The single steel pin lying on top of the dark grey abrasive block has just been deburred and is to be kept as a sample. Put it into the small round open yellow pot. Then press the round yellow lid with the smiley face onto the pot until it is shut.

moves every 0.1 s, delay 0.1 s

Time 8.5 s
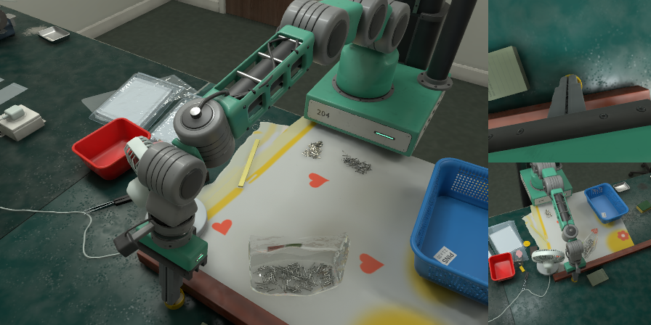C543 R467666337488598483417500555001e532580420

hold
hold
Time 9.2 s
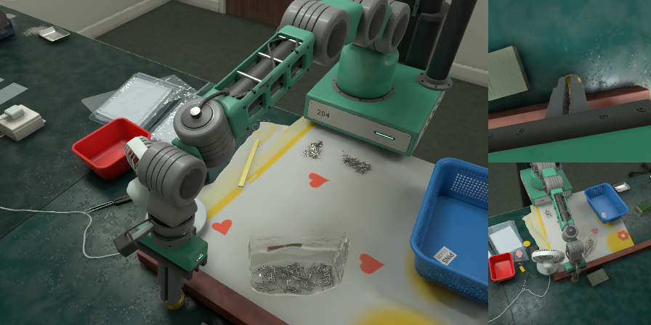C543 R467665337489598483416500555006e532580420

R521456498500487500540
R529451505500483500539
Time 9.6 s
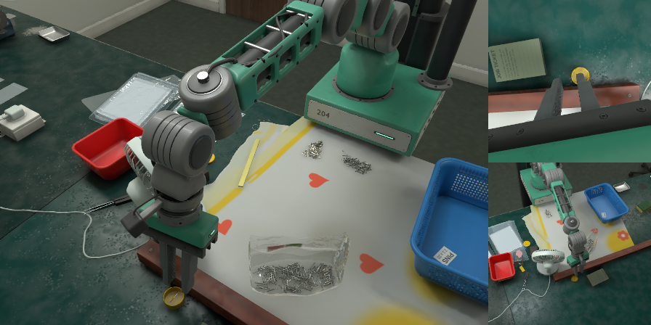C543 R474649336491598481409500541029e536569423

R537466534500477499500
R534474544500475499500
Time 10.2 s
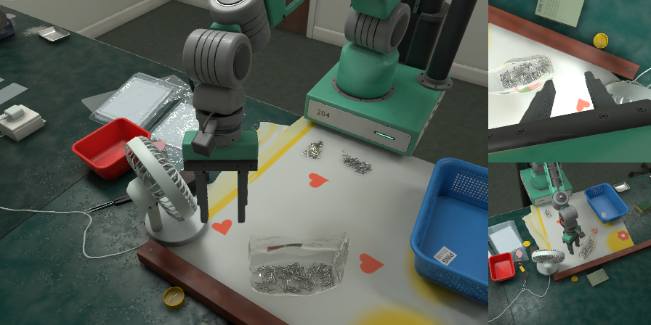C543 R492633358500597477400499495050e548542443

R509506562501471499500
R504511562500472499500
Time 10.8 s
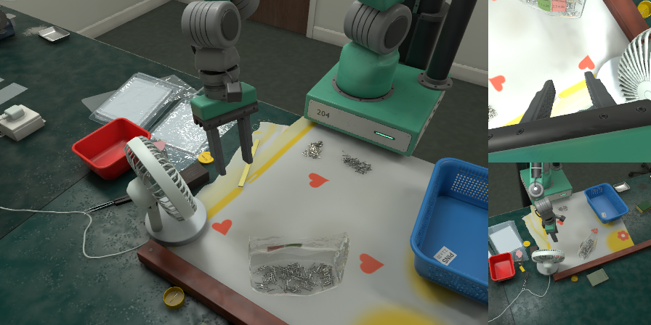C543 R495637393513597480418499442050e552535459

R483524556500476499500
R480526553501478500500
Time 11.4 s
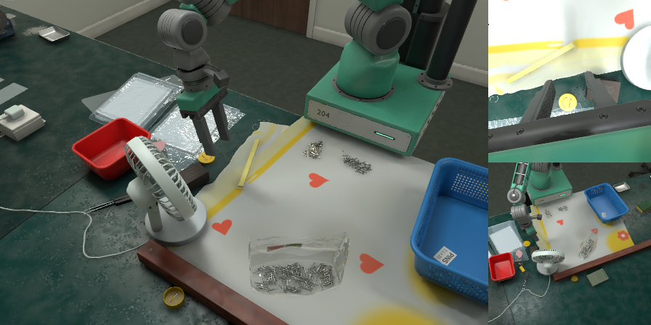C543 R485651423522597488451500413050e542539465

R485518519501494501500
R492510509
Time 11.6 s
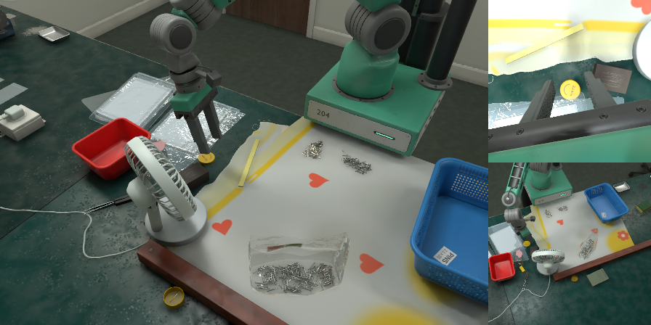C543 R480656430523597489459499409050e538542466

hold
R499501500500500500500
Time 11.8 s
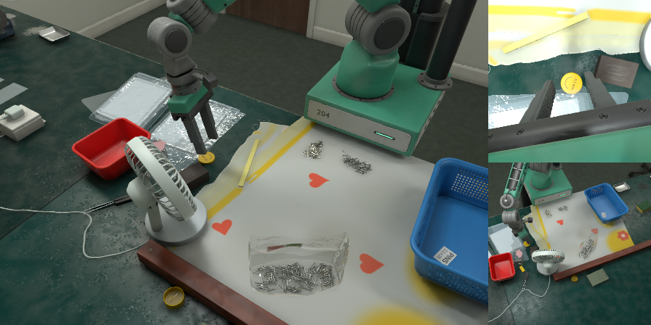C543 R478658432522597490460500408050e536543466

R500500499
hold
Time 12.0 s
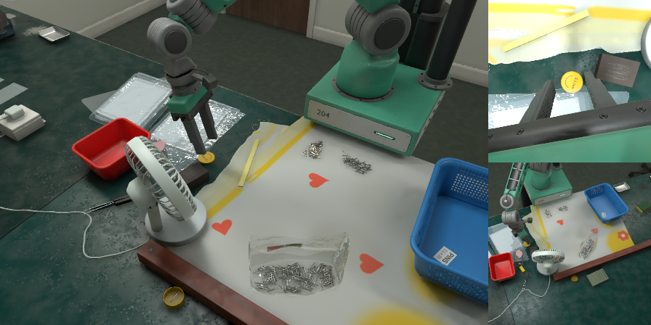C543 R478658432522597490460500408050e536543466

hold
R500509500
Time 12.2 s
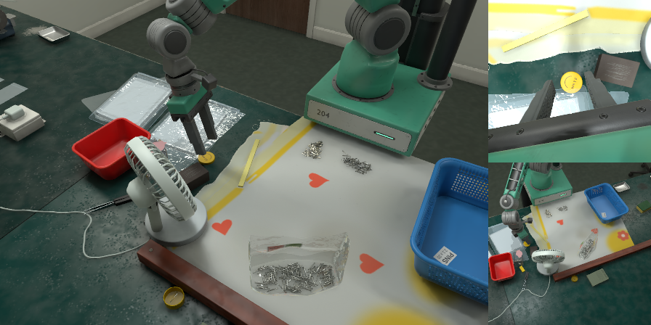C543 R478658432523597490461500408050e536543466

R500519500
R500525500
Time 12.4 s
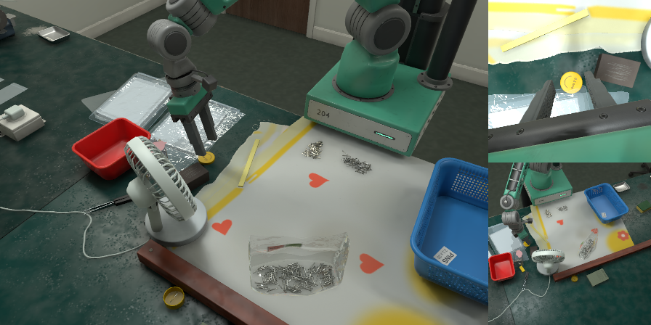C543 R478660432522597490460500408050e536544465

R500522500
R500516500
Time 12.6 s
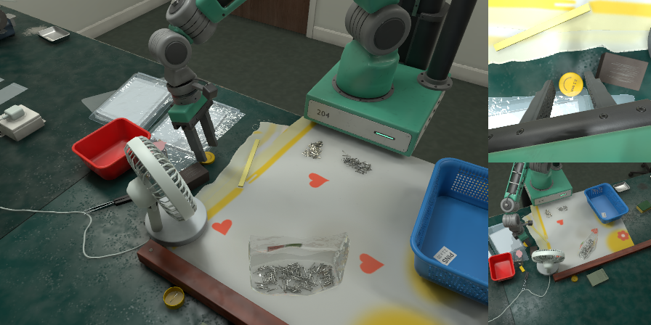C543 R478665432523597490461500408050e534546465

R500510500
R500506500
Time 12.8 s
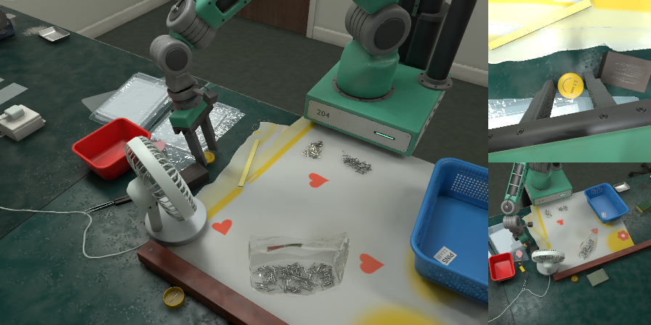C543 R478668432523597490460500408050e533547464

hold
hold
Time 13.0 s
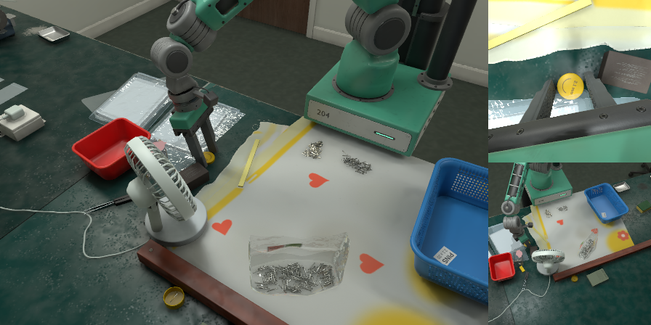C543 R478669432523597490460500408050e532548464

R500499500500500500460
R500499500500500500460
R500500500500500500460
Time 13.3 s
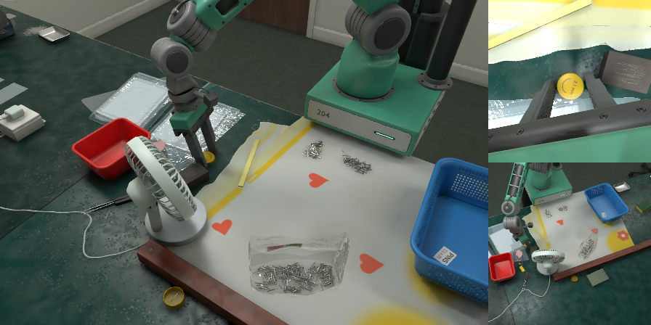C543 R478669432523597490460500408050e532548464

R500500500500500500460
R500500500500500500490
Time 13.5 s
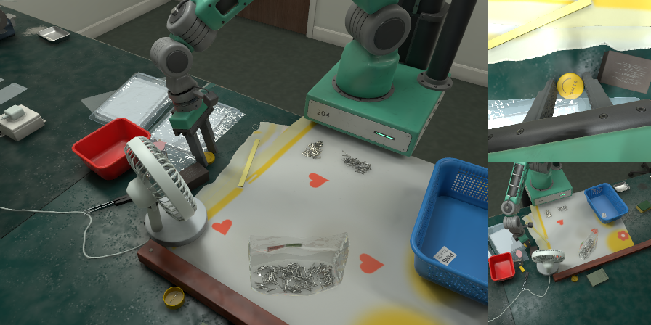C543 R478669432522597490460500408043e532548464

R500500500500500500490
R500499500500500500490
R501494500
R502487500
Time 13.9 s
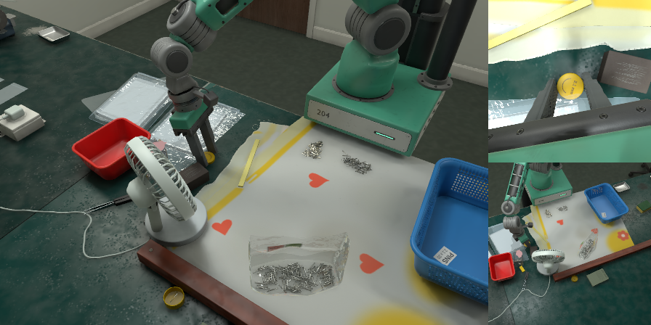C543 R478669432523597490460500408042e532548464

R502481499
R502478499
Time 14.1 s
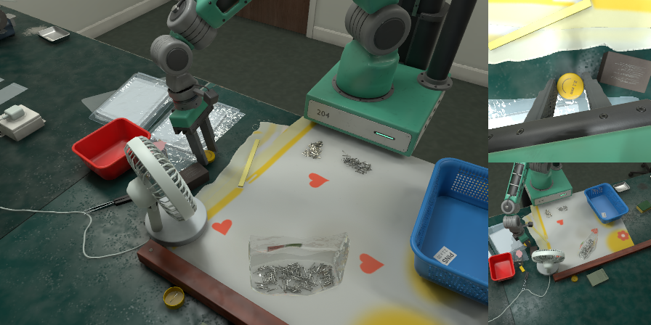C543 R478667432522597490460500408042e533546464

R502480499
R502484499
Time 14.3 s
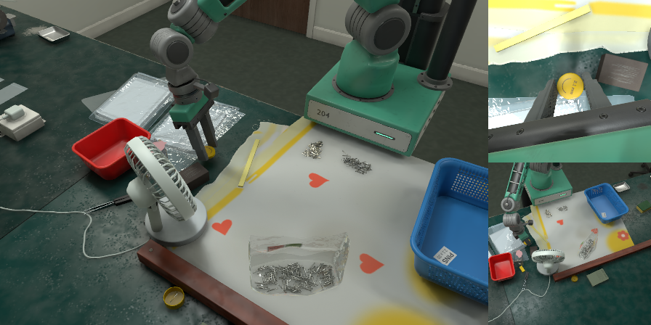C543 R479663432522597490460500408042e535545465

R501491499
R501496500
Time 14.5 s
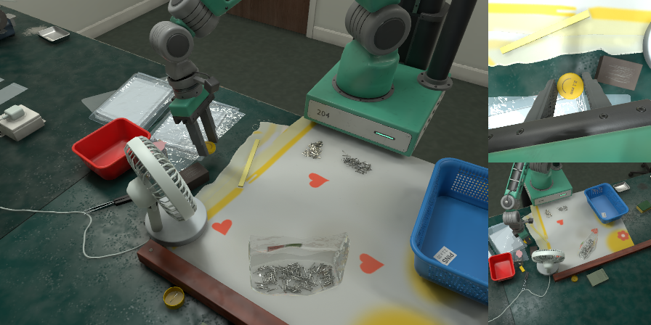C543 R479659432522597490460500408042e537543465

hold
hold
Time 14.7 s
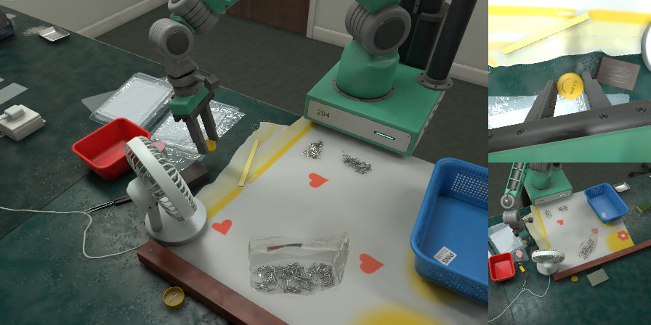C543 R479659431523597490460500408042e537543465

hold
R503494493500501500500
R508487485500503500500
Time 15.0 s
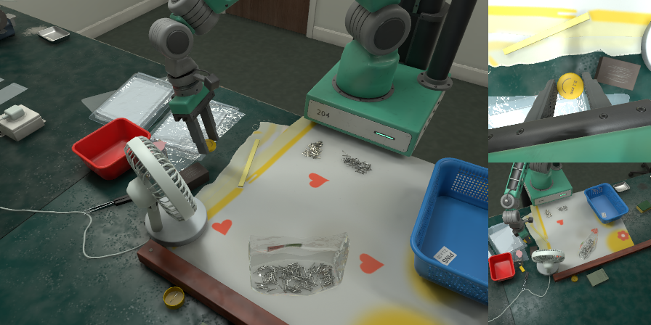C543 R479658432523597490460500408042e537543466

R514479471500508500500
R518475461500513500500
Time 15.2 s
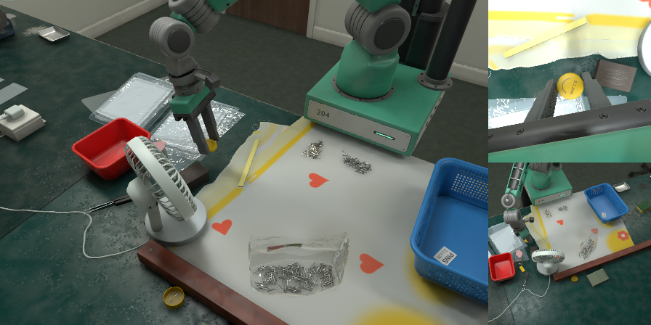C543 R481656429522597490459500409042e538542465

R519473452500518500500
R519474447499521500500
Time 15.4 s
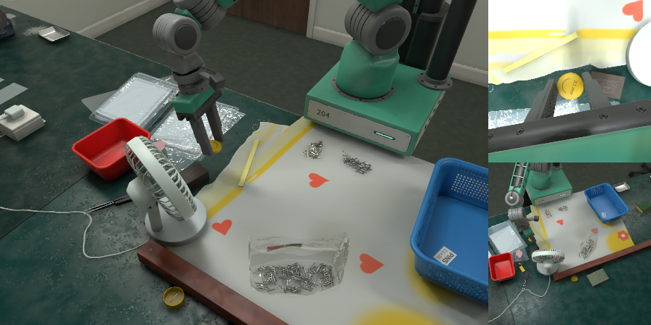C543 R484652422521597489452500412042e542540464

R517476445499524499500
R515477443499526499500
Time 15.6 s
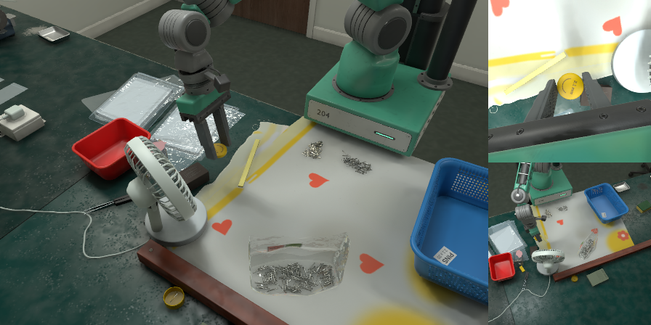C543 R487648415519597487444500417042e545538462

R512479442499528499500
R510481442499529499500
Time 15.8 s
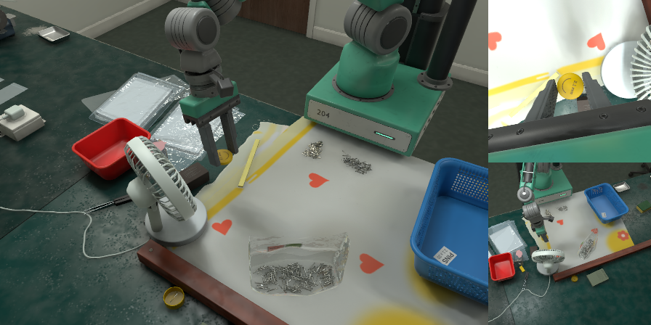C543 R491642402517597483428500431042e547537460

R507484441499531499500
R503485439499531500500
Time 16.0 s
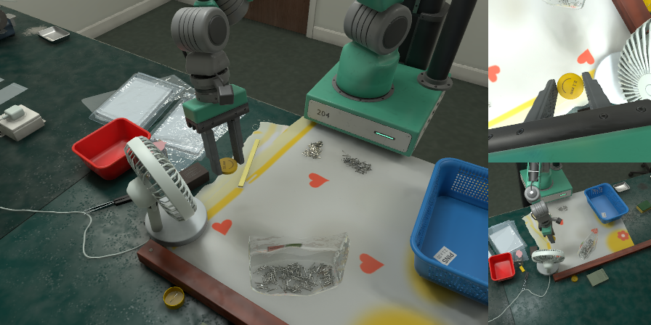C543 R493639391513597480416500446042e549537457

R499489438499532500500
R495492438499531500500
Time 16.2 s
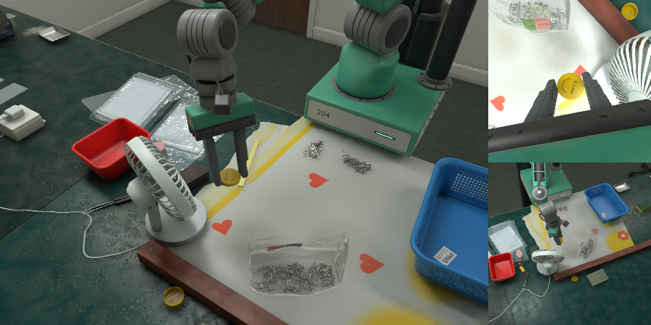C543 R494636382510597478409501460042e549537454

R490497439499531500500
R484502441499530501500
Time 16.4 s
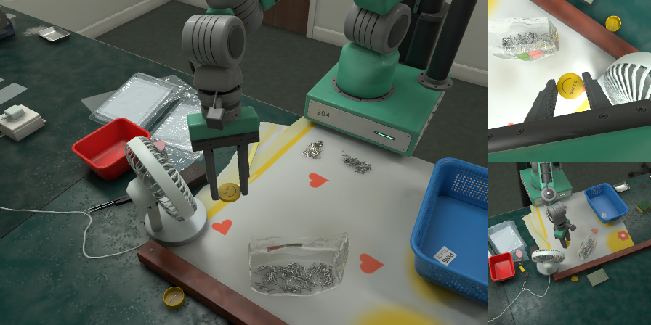C543 R493634367505597476401501484042e549539448

R477510445499529501500
R470517449499529501500
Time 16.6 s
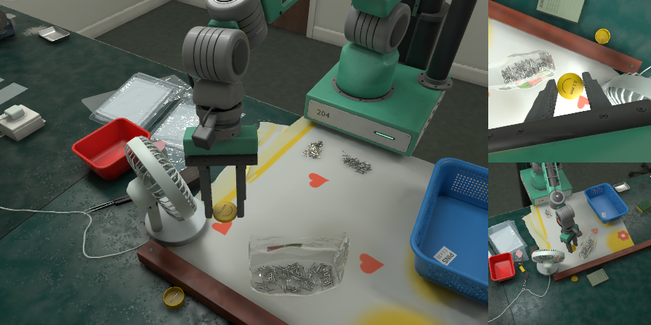C543 R491634356500597476400501504042e547543442

R464527457499527501500
R460533468499524501500
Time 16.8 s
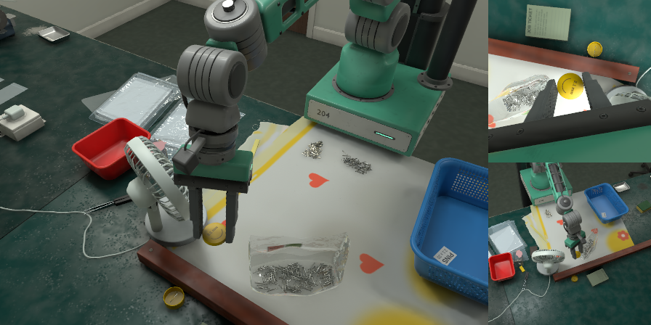C543 R486636346495597476403501523042e544550434

R459539482499521501500
R462541492499518501500
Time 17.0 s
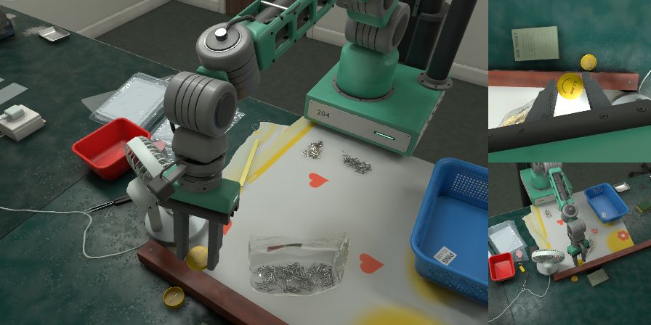C543 R479642339491597477408500538042e540559427

R472535500499513501500
R481526503499508501500
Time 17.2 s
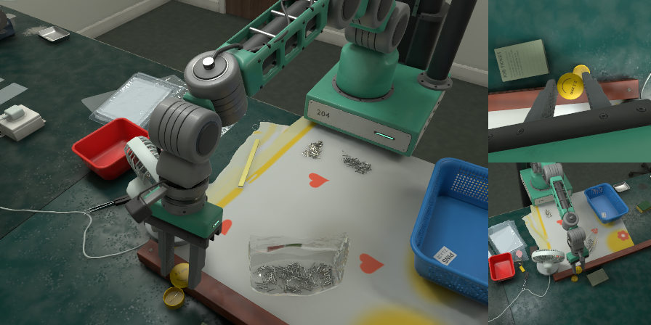C543 R472650336488597478413501549042e536567424

R490514503
R496506502500501501500
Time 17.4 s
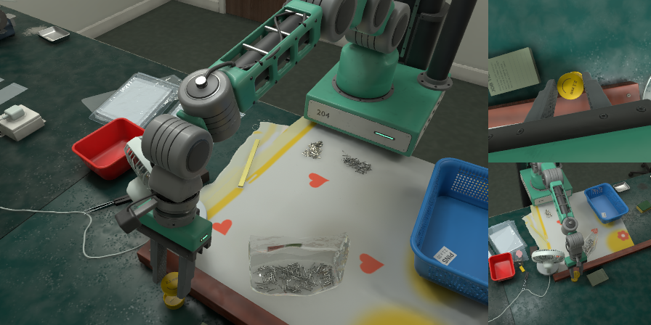C543 R468655337487597478416501555042e534571423

hold
hold
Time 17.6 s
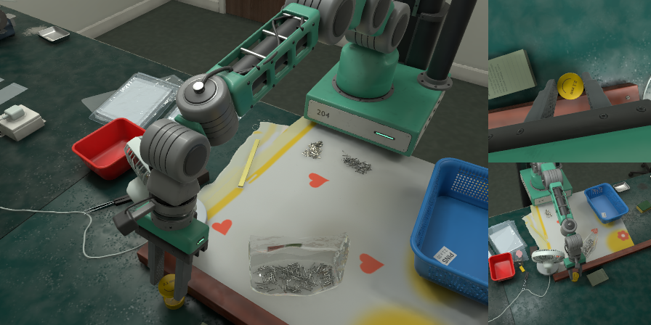C543 R467657337486597478417500555042e534572423

hold
R500510500
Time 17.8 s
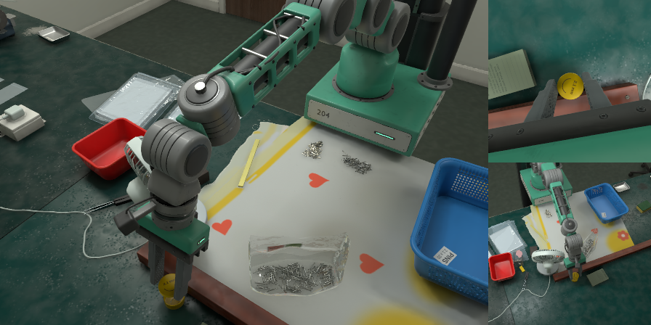C543 R467657337486597478417500555042e534572423

R500518500
R500523500
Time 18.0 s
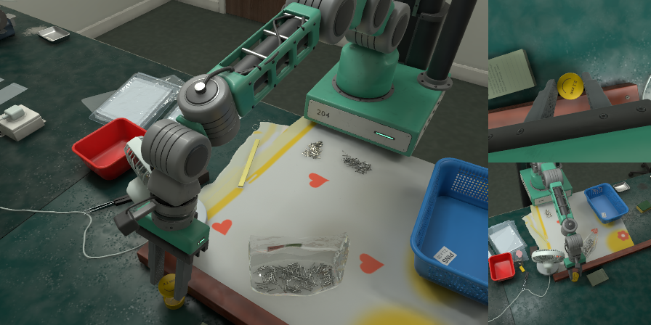C543 R467657337486597478417500555042e534572422

R500518500
R500513500
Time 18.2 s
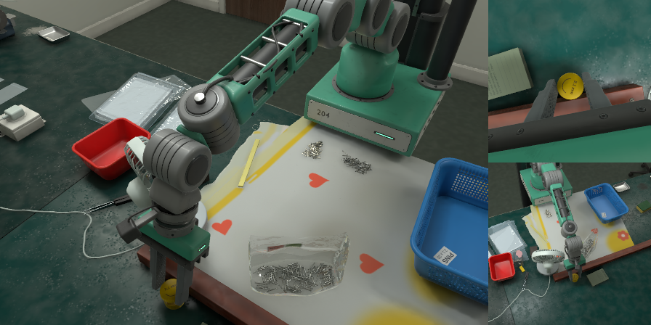C543 R467662337486597479417500555042e534574422

R500509500
R500505500
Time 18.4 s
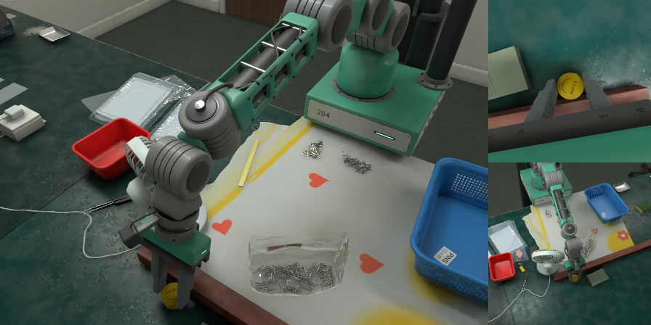C543 R467665337486597479417500555042e534575422

R500502500
hold
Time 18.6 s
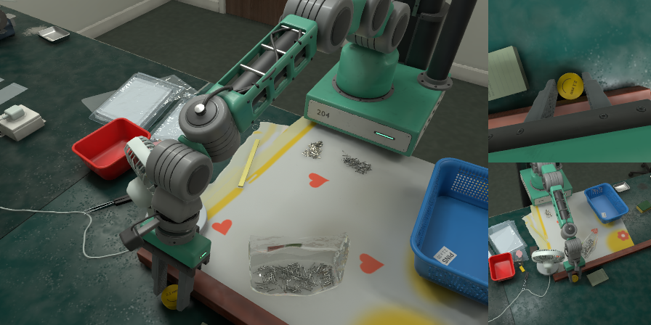C543 R467666337486597478417500555042e533575422

hold
R500501500500500500510
R500499500500500500508
R499495498
